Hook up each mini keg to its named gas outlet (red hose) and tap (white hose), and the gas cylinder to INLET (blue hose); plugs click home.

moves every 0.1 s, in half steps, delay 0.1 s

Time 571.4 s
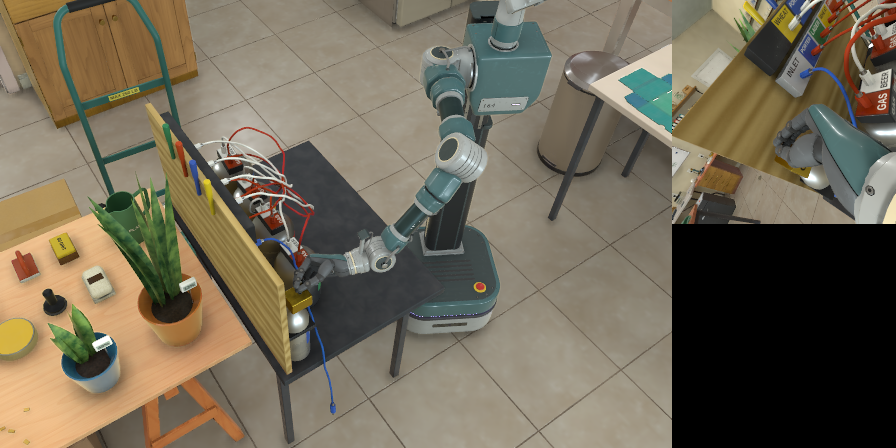C550 R483844477440510420421510560000t515542624i524551625m506551625r490541560l479540554e580780529

hold
hold
hold
hold
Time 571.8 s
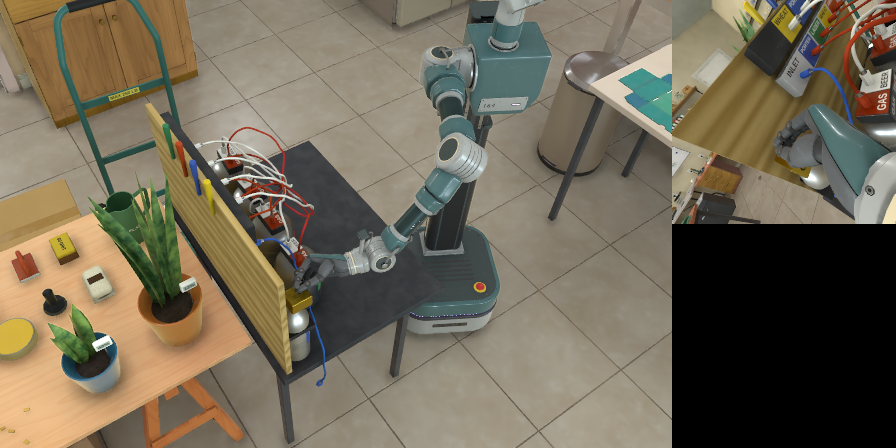C550 R483844477440510420421510560000t515542624i524551625m506551625r490541560l479540554e580780529

hold
hold
hold
hold
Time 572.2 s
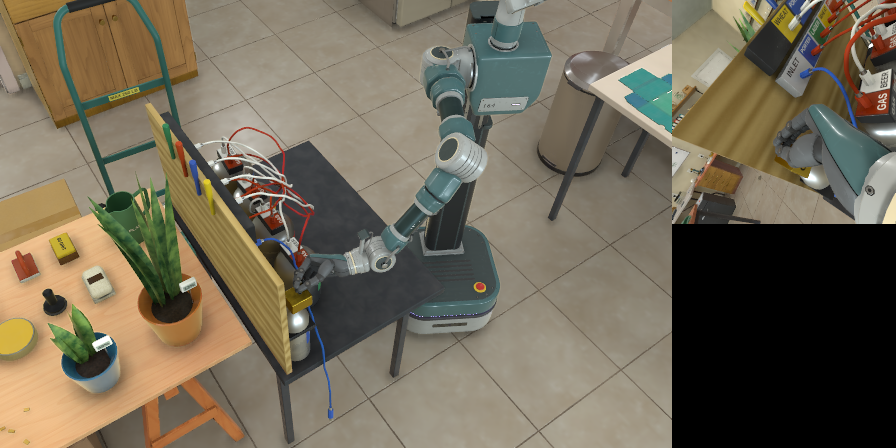C550 R483844477440510420421510560000t515542624i524551625m506551625r490541560l479540554e580780529

hold
hold
hold
hold
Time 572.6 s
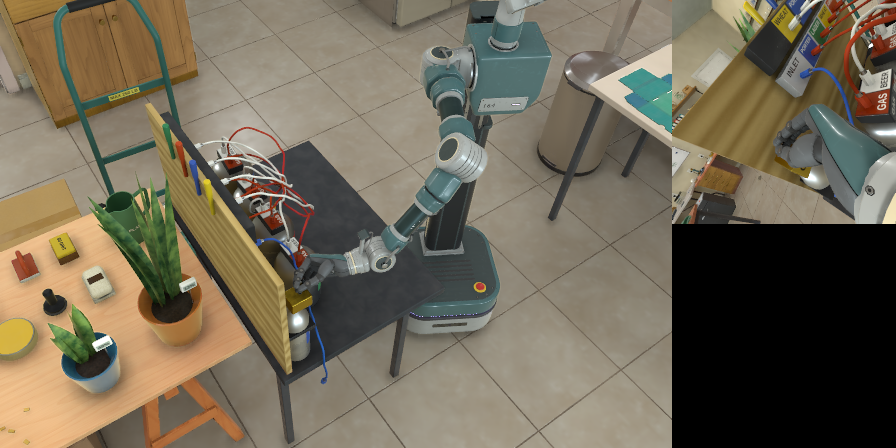C550 R483844477440510420421510560000t515542624i524551625m506551625r490541560l479540554e580780529

hold
hold
hold
hold
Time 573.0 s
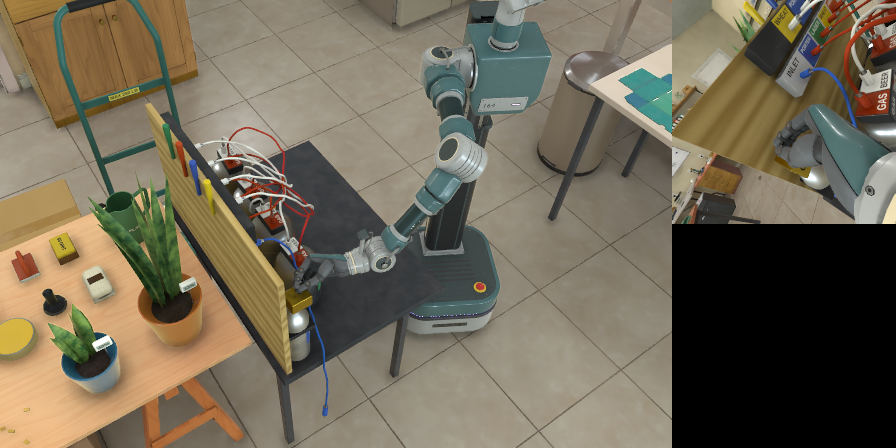C550 R483844477440510420421510560000t515542624i524551625m506551625r490541560l479540554e580780529

hold
hold
hold
hold
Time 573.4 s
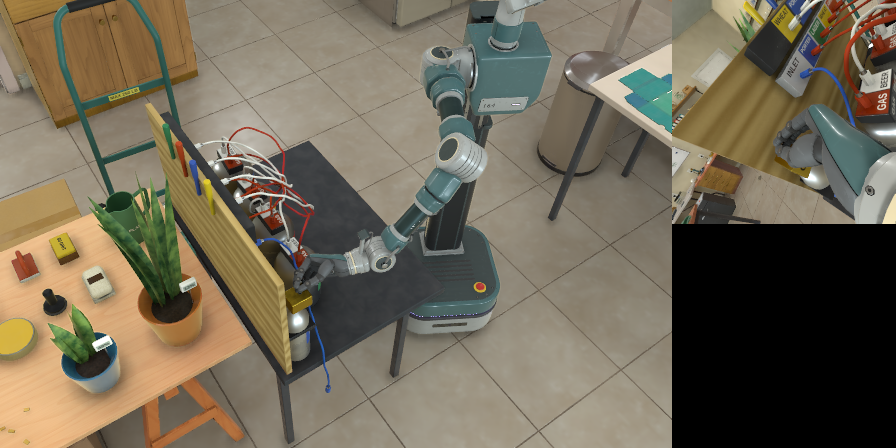C550 R483844477440510420421510560000t515542624i524551625m506551625r490541560l479540554e580780529

hold
hold
hold
hold
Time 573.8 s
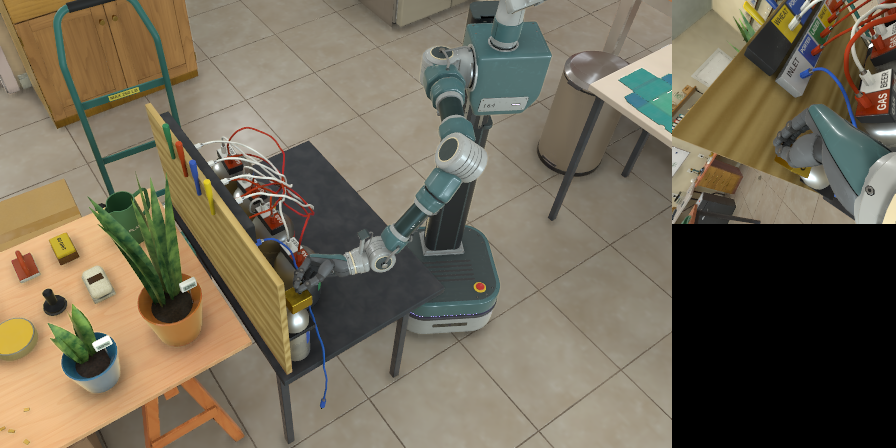C550 R483844477440510420421510560000t515542624i524551625m506551625r490541560l479540554e580780529

hold
hold
hold
hold
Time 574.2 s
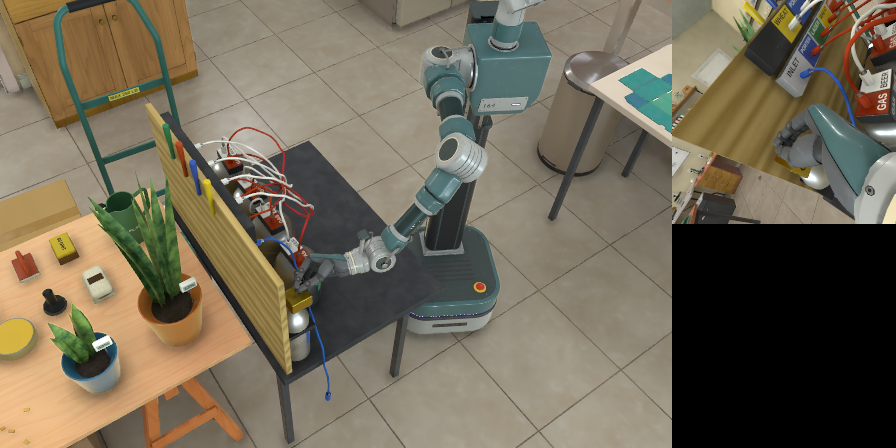C550 R483844477440510420421510560000t515542624i524551625m506551625r490541560l479540554e580780529

R518490524
R534484547t500499500i500501500m500502500r499500501l500500501
R553482567t500491501i501509501m500510501r500500502l500500502
R563486579t500483501i501512500m500516501l500500503e517442505
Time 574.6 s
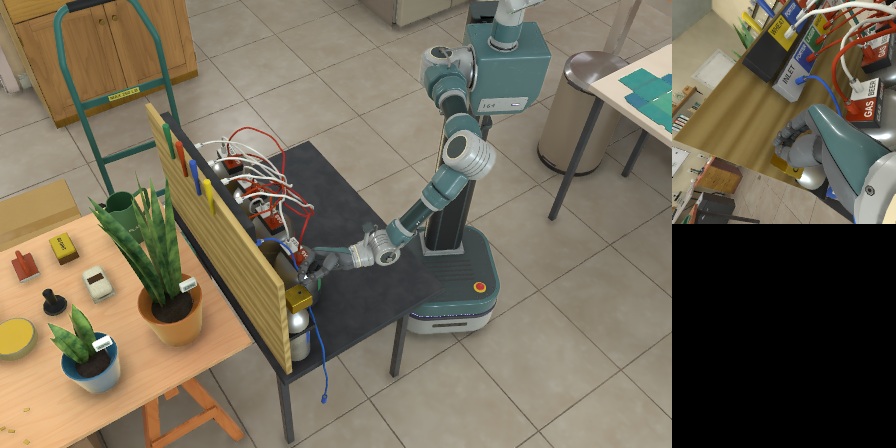C550 R488842483441510420421510560000t515542624i524552625m506552625r490541561l479541555e585778530

R568490589t500483500i500517500m500516500r500500502e526446508
R564490585r500500502e550472513
R545494556r500500502l500499501e550500511
Rr500500502
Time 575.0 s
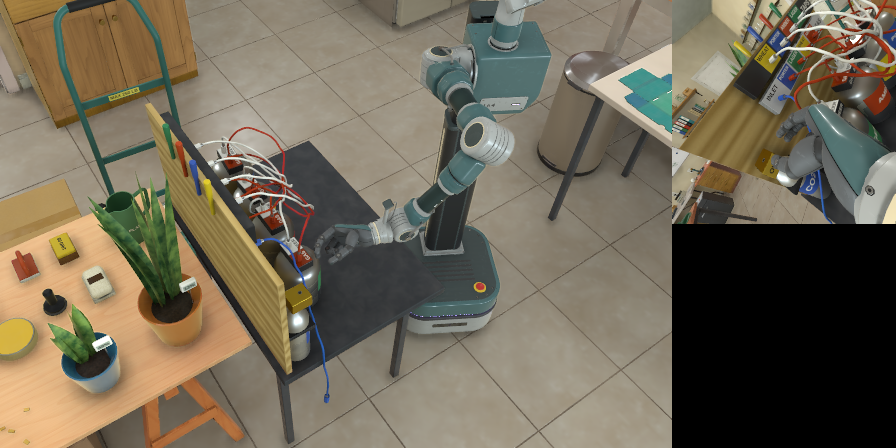C550 R502839500441510420421510560031t515524624i524570626m506570625r490541564l479540558e597769533

R500500502r500500502l500499501
hold
Rl500500501
hold
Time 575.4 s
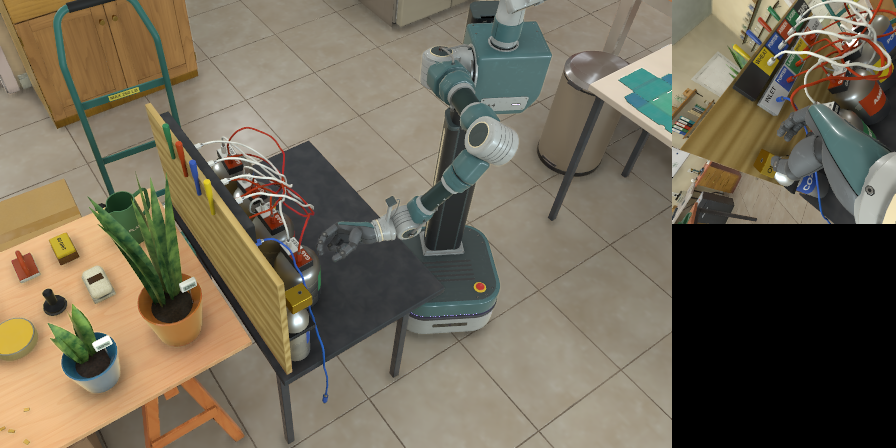C550 R501840500441510420421510560032t515523624i524570626m506570625r490540566l478539559e597770533

R505498503
R505498503
hold
hold
